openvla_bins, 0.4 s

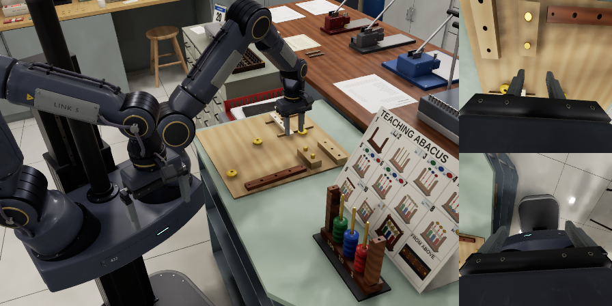R -141 116 864, 8 82 57, -77 41 -48, 110. L 223 -80 1443, 9 84 54, -94 26 -24, 40. Base. Camera 1613, -9 -82 -57

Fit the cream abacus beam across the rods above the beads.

128 128 128 128 128 128 255 116 97 198 131 127 128 93 128 128 128
